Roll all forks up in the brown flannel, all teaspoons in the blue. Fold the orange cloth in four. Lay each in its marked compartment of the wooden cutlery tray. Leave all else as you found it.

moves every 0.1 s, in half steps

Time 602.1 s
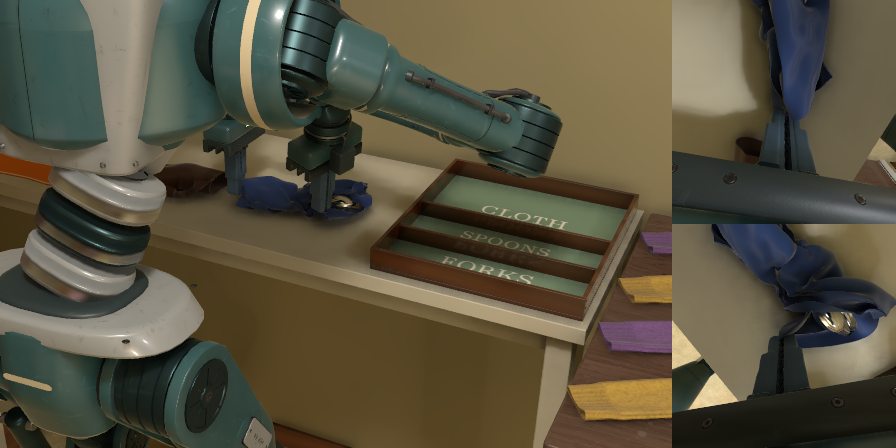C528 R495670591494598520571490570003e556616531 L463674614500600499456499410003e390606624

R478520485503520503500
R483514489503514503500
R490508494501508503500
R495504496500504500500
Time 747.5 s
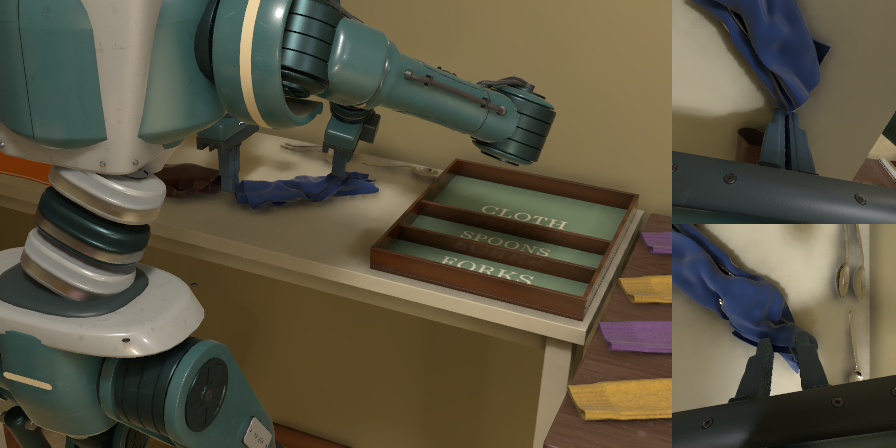C528 R504666620490589544532461587024e554614536 L461674615500600500456499410002e387606624

hold
R498500499
R498500499500500500500
hold
hold
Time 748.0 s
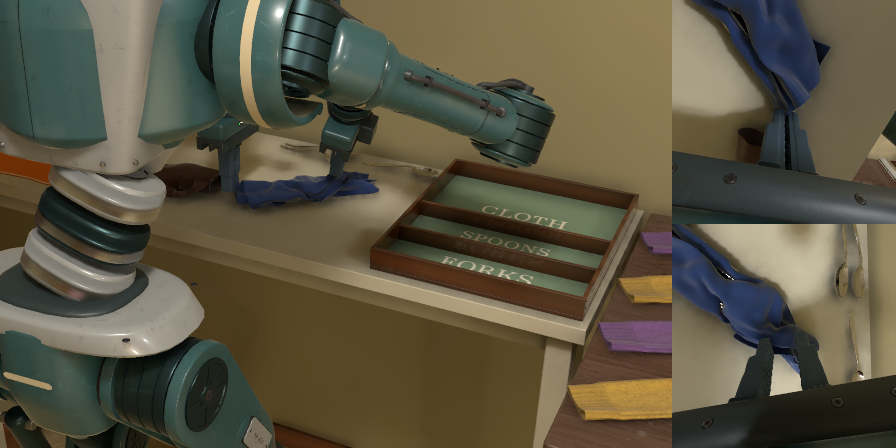C528 R503666620490589544533461586024e554615536 L461674615500600500456500410002e387606624

hold
hold
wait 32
R502500501500498500500
R502500501501494498500
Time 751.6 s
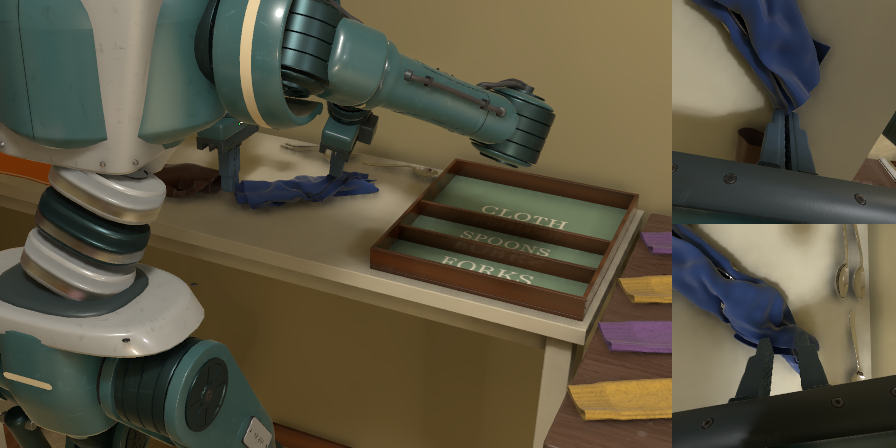C528 R503666620490589544532461586024e554615536 L461674615500600500456500410002e387606624

R503500499501490498500
R501502498499486497497
R501502498499482497500
R501502498499478497500
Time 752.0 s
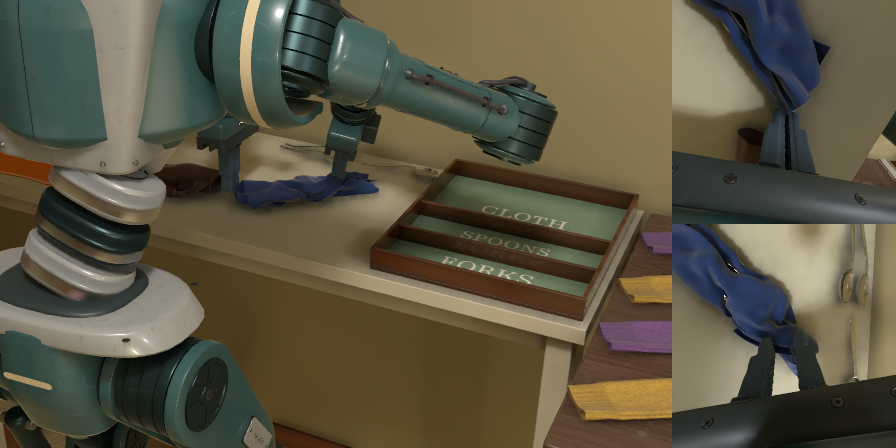C528 R503666620488589543524461589021e555614535 L461674615500600500456500410002e387606624

R503502499499476497500
R503502499499472497500
R503502497500468496500
R503502497498468495497
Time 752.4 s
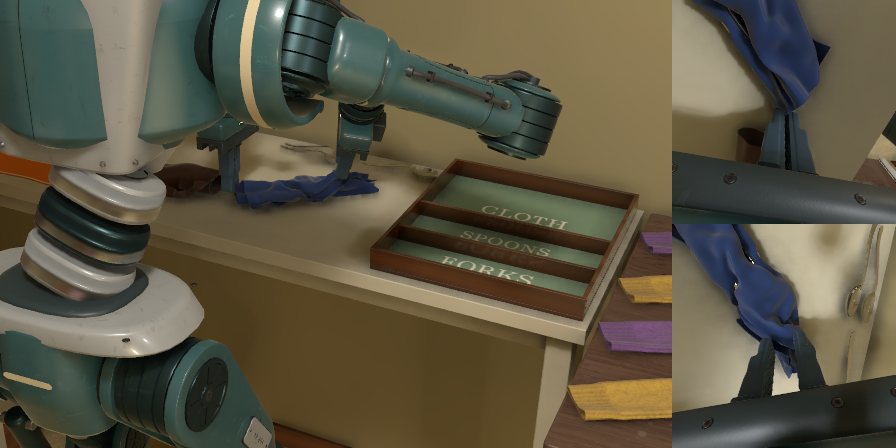C528 R504666619481590539502460592021e556612535 L461674615500600500456500410002e387606624

R503504497498466495500
R503504497498464495500
R505504498498464495500
R503504499500464496500
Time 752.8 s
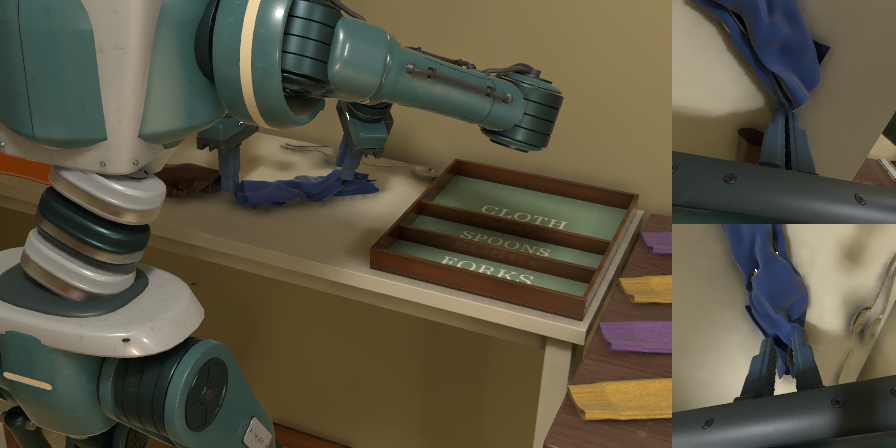C528 R505667619475591532476462589018e556610537 L461674615500600500456500410002e387606624

R503504497500464496500
R503504497498466495500e499490513
R503504497497468497500
R503504499499468497497
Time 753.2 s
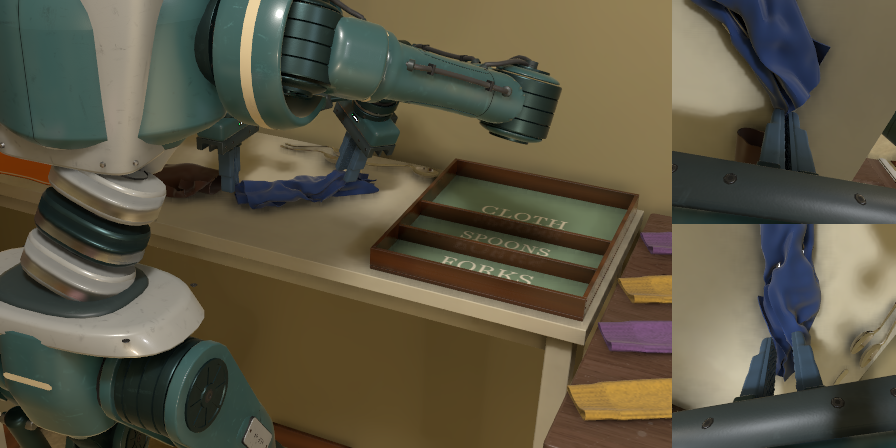C528 R506668618471593524452464580018e556608539 L461674615500600500456499410002e387606624

R503504499500470496500
R503504499500474496500
R503504499499476497500
R503506499499480497500
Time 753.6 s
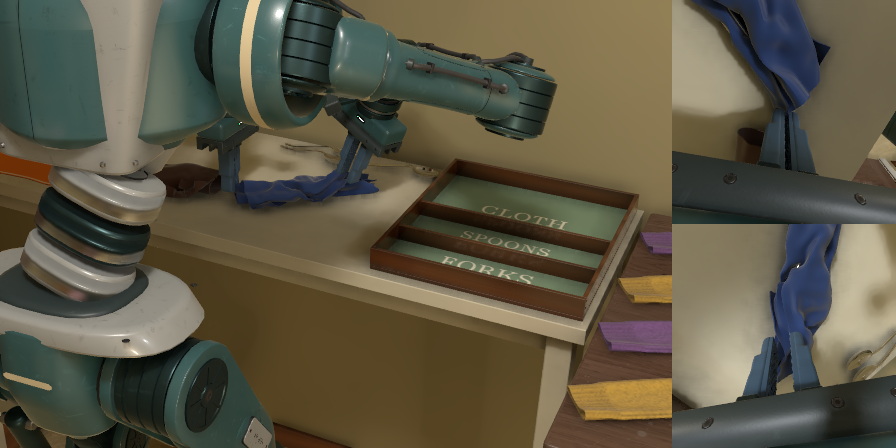C528 R506669618469593517436466568015e555608541 L461674615500600500456500410002e387606624

R501506498499484497500
R501506498501488498500
R500508500501492498500
R498510499501496498500
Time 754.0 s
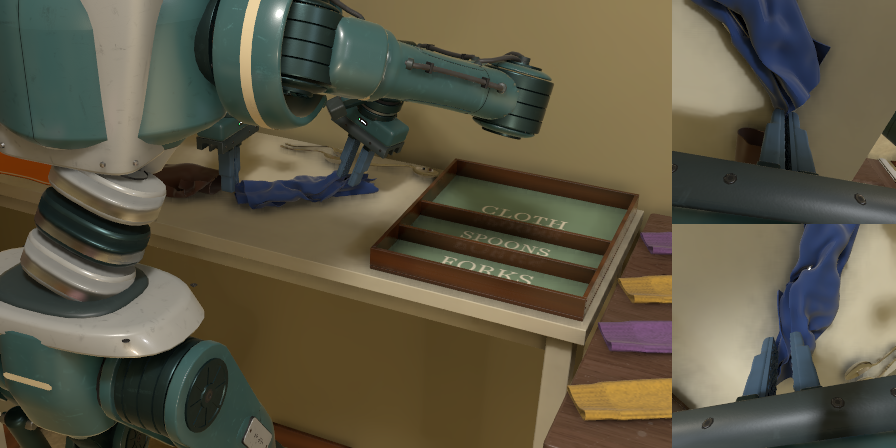C528 R506670618469594514429467562015e554608542 L461674615500600500456500410002e387606624

R497510501
R497512503502498501500
R495514502
R495512502500498500500
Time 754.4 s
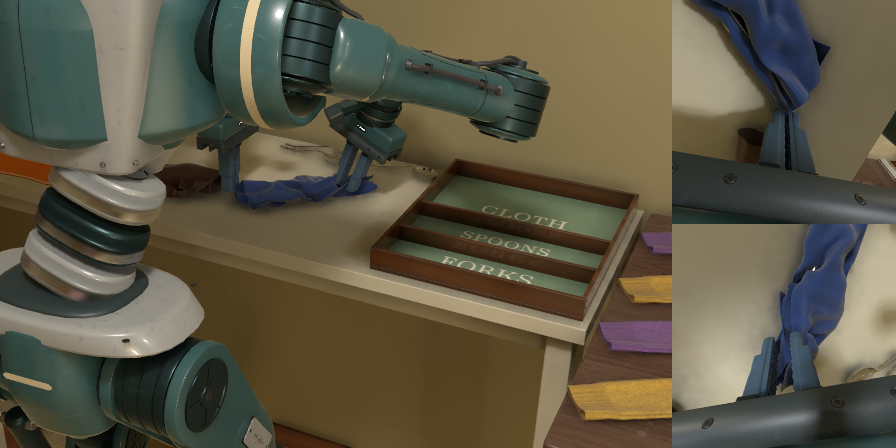C528 R506673618469594515428466560015e554609542 L461674615500600500456500410002e387606624

R495510502501498498500
R497506501
R500504500500500500497
R500502500500500500509
